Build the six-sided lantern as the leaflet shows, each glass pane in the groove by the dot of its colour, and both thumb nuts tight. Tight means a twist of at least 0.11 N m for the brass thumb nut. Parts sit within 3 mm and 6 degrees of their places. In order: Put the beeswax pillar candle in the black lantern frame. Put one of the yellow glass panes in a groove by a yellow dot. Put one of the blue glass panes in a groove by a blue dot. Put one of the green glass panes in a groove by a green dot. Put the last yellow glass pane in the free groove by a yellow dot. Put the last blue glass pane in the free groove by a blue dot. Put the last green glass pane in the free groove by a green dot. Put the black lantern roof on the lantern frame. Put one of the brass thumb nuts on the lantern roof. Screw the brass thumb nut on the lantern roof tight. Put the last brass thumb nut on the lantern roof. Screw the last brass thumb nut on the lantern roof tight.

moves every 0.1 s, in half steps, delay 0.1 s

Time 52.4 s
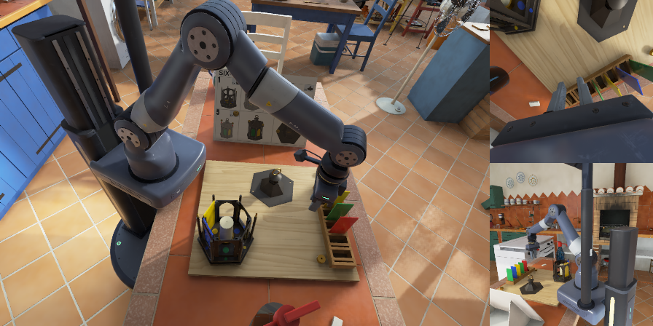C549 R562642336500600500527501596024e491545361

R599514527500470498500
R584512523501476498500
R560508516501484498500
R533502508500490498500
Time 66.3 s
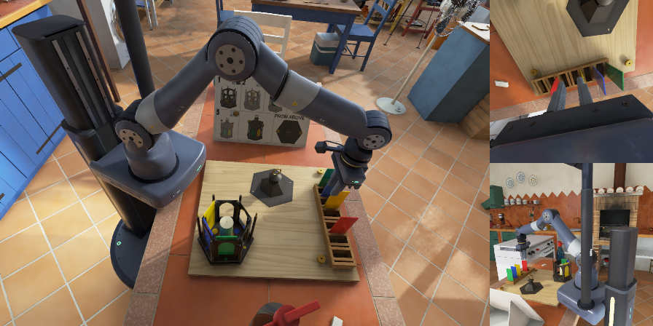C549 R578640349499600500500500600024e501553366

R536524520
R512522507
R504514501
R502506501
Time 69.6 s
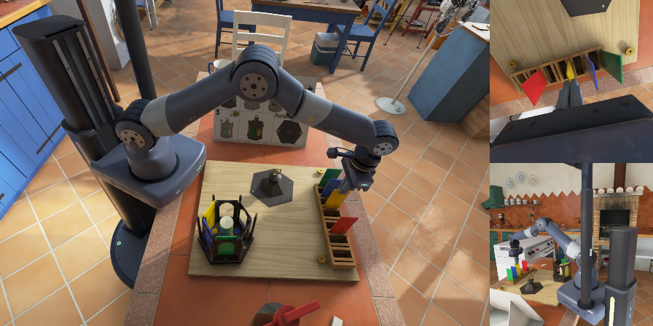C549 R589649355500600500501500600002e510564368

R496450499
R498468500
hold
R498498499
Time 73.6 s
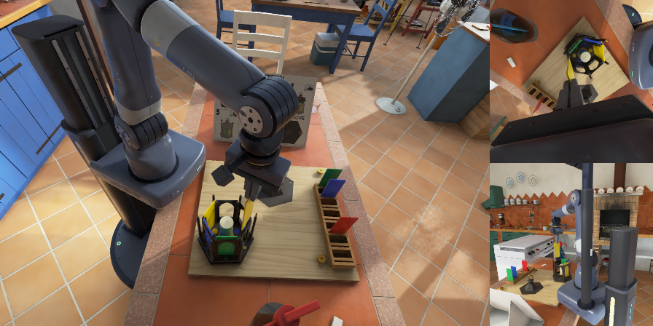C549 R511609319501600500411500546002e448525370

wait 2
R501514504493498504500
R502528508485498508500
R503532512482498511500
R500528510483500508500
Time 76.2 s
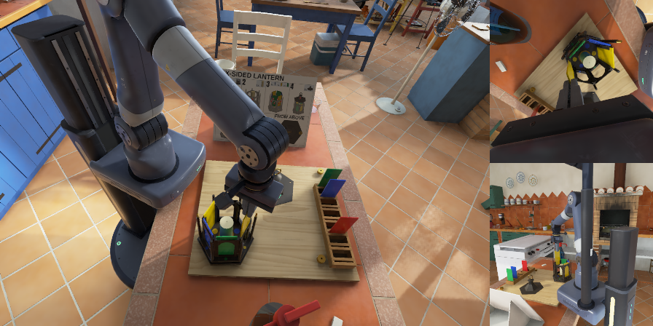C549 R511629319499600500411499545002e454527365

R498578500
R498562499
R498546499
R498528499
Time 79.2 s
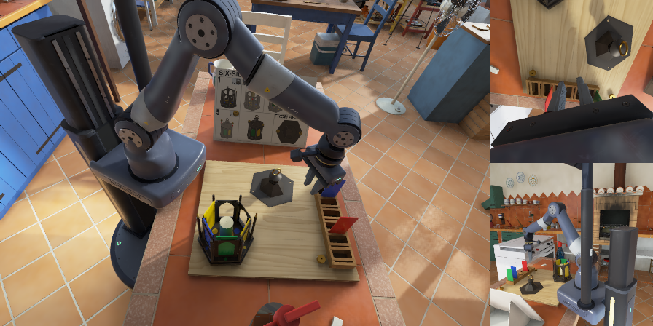C549 R561639349499600500462499592024e487541367

R585504553500536500500
R586504555500536500500
R583506554500536498500
R569512545500530498500
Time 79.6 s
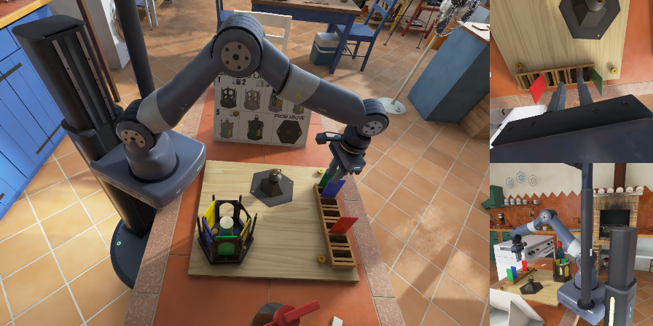C549 R580640361499600500488500599024e500551371

R539524525501516498500
R517526510501508498500
R505516503
R500504502
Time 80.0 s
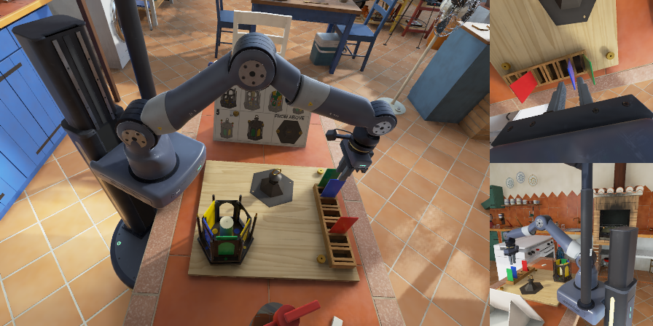C549 R589645366500600500500500600024e508561374

R498502500500500500500
R498500499
hold
hold
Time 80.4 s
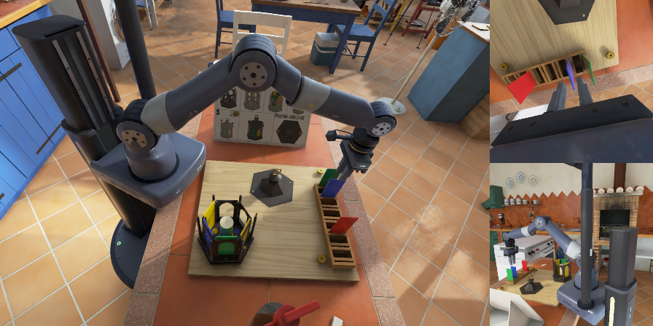C549 R589645366500600500500500600024e509561374

hold
hold
hold
R496496499
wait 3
R498512499
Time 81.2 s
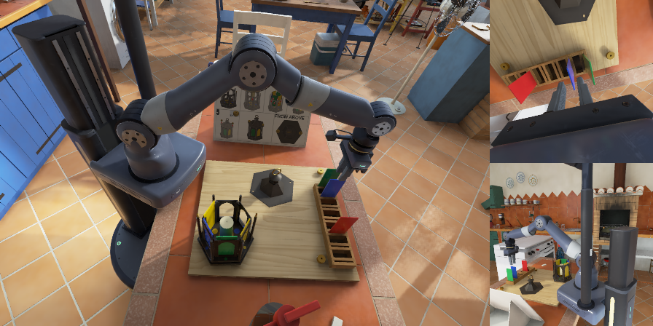C549 R589645366500600500500500600024e509561374

R497526497
R497532497
R498528499500502498500
R498516499
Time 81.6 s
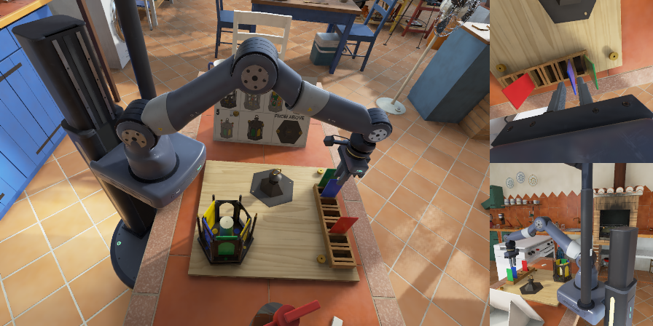C549 R589651366500600500501500600024e510563374

R498504499
hold
hold
R498498500500500500476
hold
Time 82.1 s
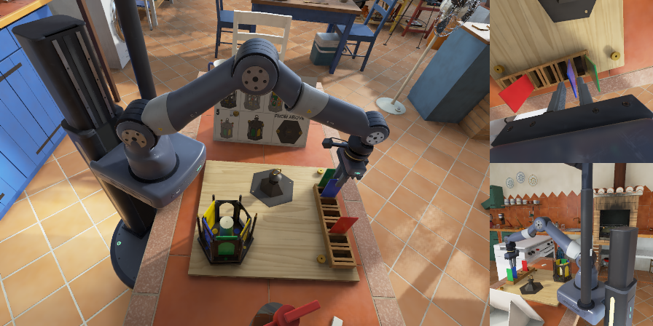C549 R589652366500600500501500600023e510563374

hold
hold
hold
hold
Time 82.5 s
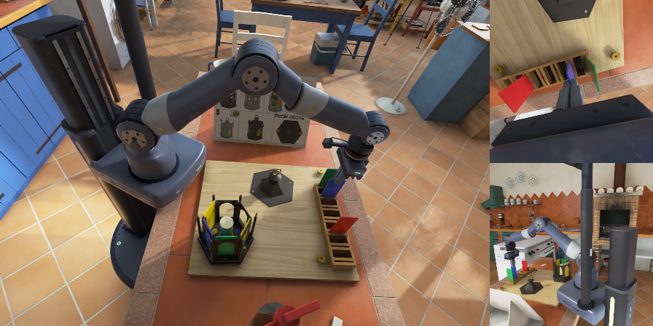C549 R589653366500600500501500600002e510563374

R496486499
R498464499
R498448499
R498444499
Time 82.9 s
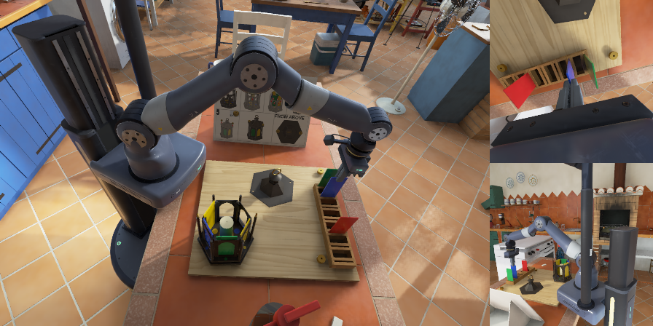C549 R589648366500600500501500600002e509562374

R498456499
R498478500
hold
hold
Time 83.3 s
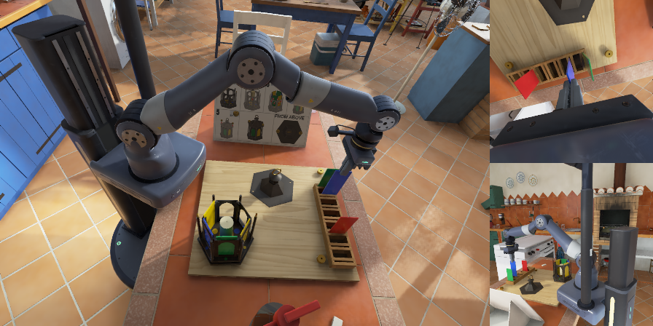C549 R589641366500600500501500600002e508560374

R498498499
R488494495500502500500
R474486488500508500500
R453474479500516500500
R433466471500524500500
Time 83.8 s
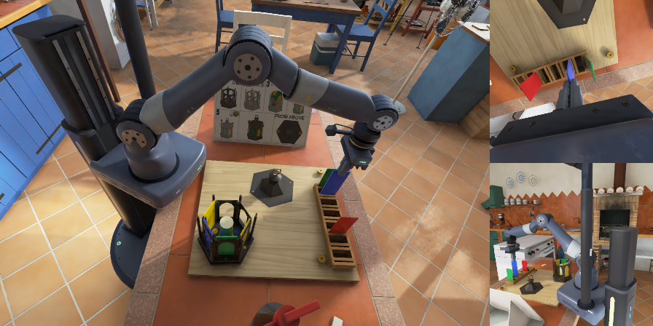C549 R585639364500600500505500600002e506557373

R419460464500528500500
R415458463500530500500
R415458463500530502500
R414458461500530502500
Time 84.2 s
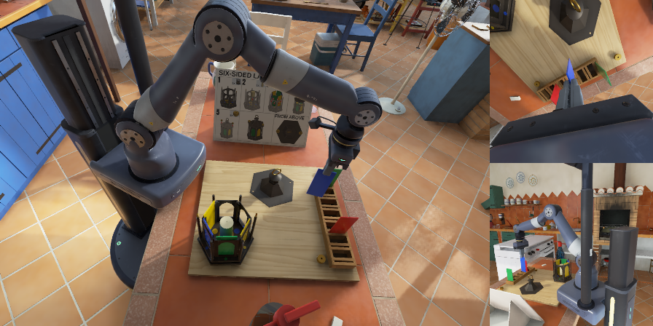C549 R568631357501600500527500596002e492544371

R412456462500530500500
R413456464500530500500
R412456462500532502500
R414458461500530502500
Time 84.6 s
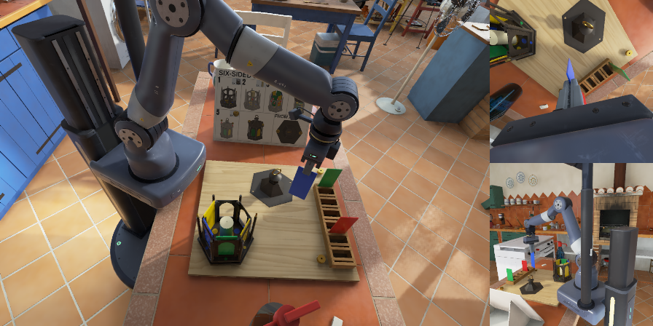C549 R550622350501600500548499588002e475534370

R412458462500530502500
R412458462500530500500
R414458461498532500500
R416458461499530502500
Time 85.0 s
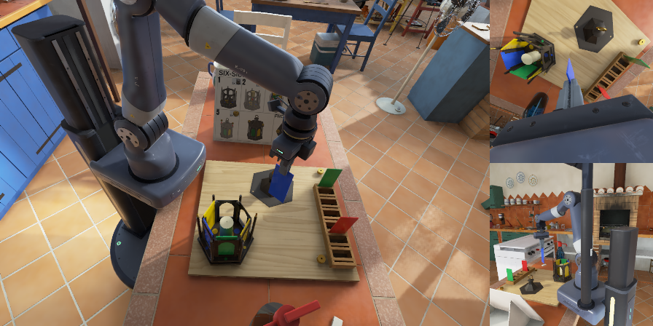C549 R531613342501600500567499574002e458527371

R417458463500530502500
R419460462500530500500
R435476471500524500500
R463506484500512502500
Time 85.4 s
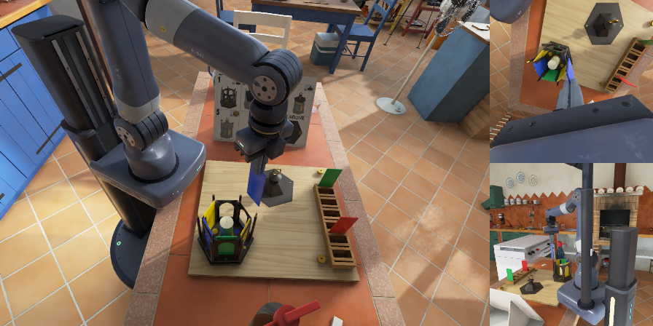C549 R513605334501600500582499557002e444524375

R486520493499504502500
R497516497
R500506498500500500500
hold
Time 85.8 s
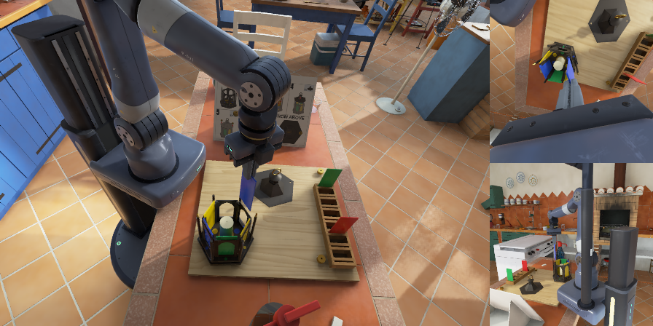C549 R510608333500600500584500555002e442524376

hold
R500500500
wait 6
R500500500
hold
hold
hold
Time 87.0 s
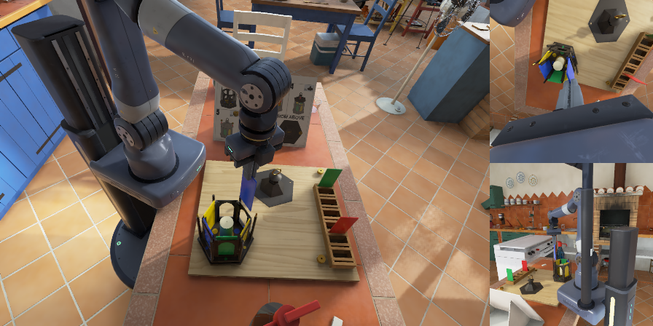C549 R510609333500600500584500555002e442524376

R501514498505500505500
R505528495510500508500
R506534490515500511500
R504530491515500509500
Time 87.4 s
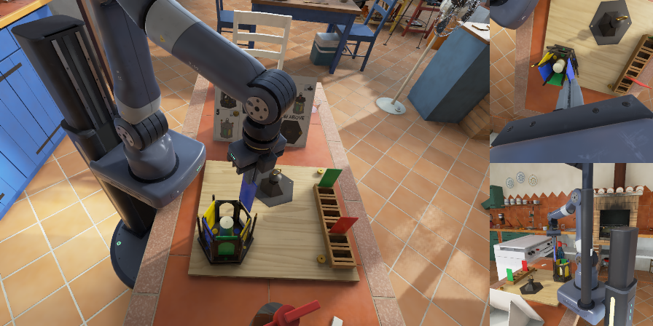C549 R511613332496600505584500555002e446525373

R501524494
R500516498502500501500
R500508502
R504502501
